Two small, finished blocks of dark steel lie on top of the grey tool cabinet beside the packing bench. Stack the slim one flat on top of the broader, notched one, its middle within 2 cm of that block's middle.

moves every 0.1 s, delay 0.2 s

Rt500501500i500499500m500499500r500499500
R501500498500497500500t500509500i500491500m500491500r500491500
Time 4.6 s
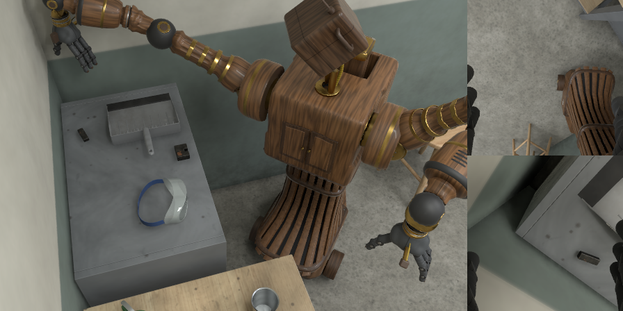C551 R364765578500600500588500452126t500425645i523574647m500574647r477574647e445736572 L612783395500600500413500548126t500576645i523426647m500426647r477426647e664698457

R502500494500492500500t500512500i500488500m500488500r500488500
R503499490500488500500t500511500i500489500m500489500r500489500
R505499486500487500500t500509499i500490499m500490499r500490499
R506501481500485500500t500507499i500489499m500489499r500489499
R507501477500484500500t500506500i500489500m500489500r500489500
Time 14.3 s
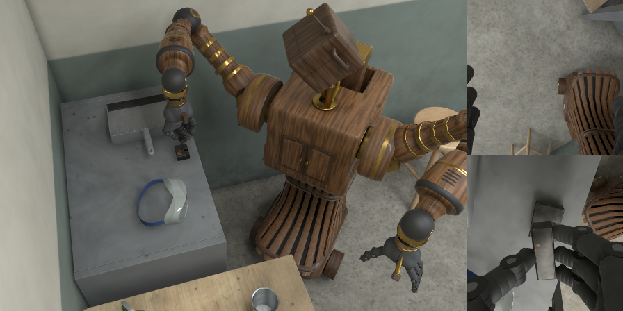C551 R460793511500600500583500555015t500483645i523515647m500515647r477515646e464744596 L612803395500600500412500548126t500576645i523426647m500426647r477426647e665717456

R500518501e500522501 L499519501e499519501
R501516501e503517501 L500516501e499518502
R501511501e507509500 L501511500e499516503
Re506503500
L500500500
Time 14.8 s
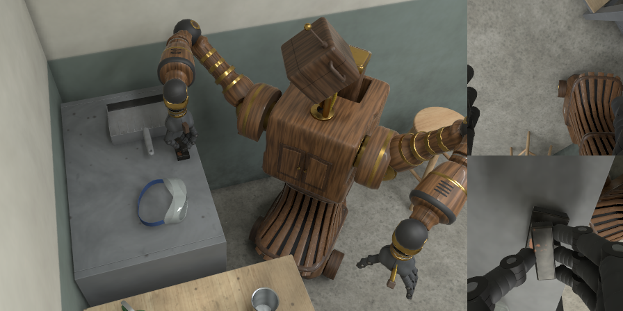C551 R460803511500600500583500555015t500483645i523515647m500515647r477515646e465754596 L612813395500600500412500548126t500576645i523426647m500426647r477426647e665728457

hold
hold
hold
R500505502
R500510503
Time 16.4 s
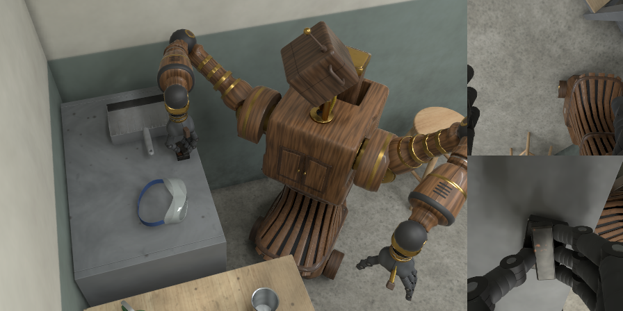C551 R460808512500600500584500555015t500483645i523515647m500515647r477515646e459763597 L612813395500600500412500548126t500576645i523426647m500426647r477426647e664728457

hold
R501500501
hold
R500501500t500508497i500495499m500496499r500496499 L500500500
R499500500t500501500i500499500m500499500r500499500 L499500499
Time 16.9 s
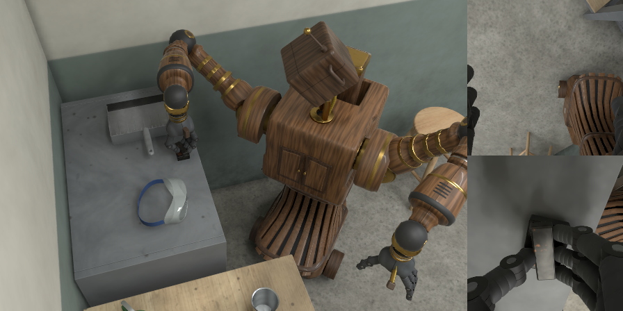C551 R460808512500600500583500555015t500483645i523515647m500515647r477515646e458764597 L613813395500600500412500548126t500576645i523426647m500426647r477426647e665728458

Rt500498500i500502500m500502500r500502500
R500499500t500497500i500503500m500503500r500503500
R500495500t500496500i500504500m500504500r500504500
R500490500t500492500i500508500m500508500r500508500
R501481500t500485500i500516500m500515500r500515500
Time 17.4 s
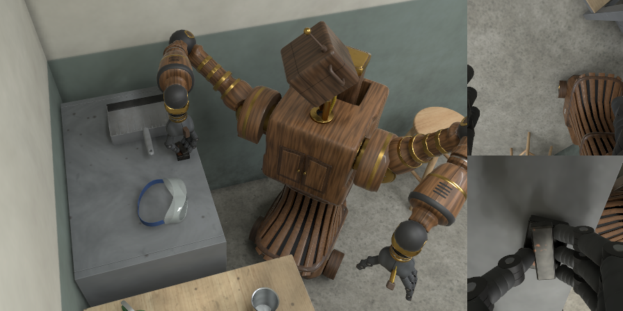C551 R460808512500600500584500555020t500480645i523517647m500517647r477518647e460762597 L612813395500600500413500548126t500576645i523426647m500426647r477426647e665728457

R502471500t500478500i500522500m500519500r500522500 L500500500
R504464501i500519500m500519500r500519500
R506462503i500512499
R507467504i500506499
R506476504
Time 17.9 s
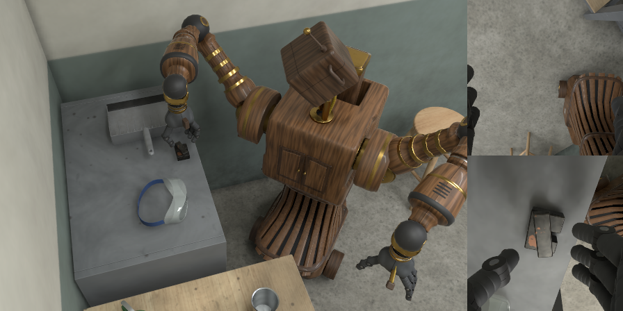C551 R461793512500600501584500555060t500460646i523539647m500538647r477539647e477742596 L612813395500600500413500548126t500576645i523426647m500426647r477426647e664728457

R504486503
hold
R500499501t500499500
hold
hold
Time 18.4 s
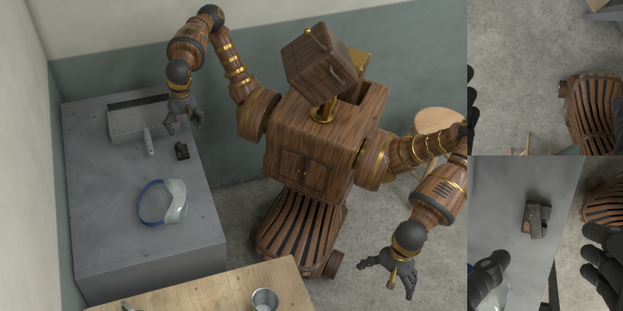C551 R463784514500600500584500555068t500456645i523543647m500542647r477542647e484737596 L612813395500600500412500548126t500576645i523426647m500426647r477426647e664728457

hold
hold
hold
hold
hold
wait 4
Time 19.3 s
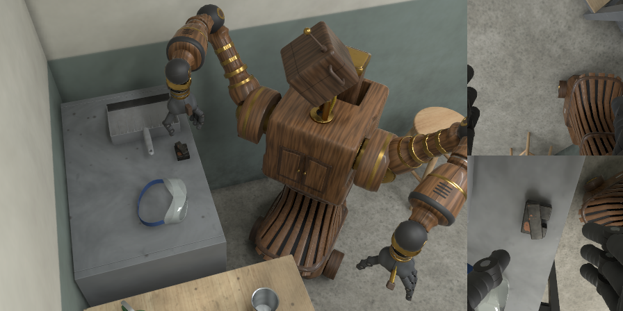C551 R463784514500600500583500555069t500456645i523543647m500542647r477542647e484738596 L612813395500600500412500548126t500576645i523426647m500426647r477426647e664728457

hold
R500500500
R500500498
hold
hold
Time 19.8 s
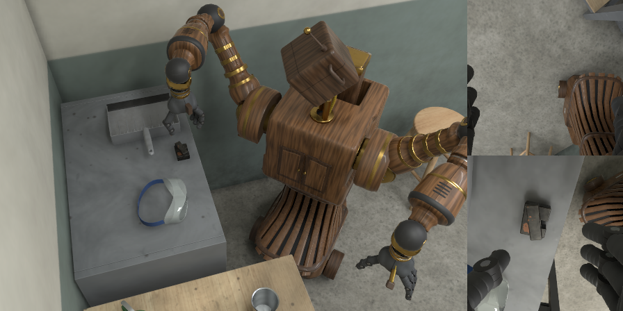C551 R463784514500600500584500555069t500456645i523543647m500542647r477542647e484738597 L612813395500600500413500548126t500576645i523426647m500426647r477426647e665728457

done
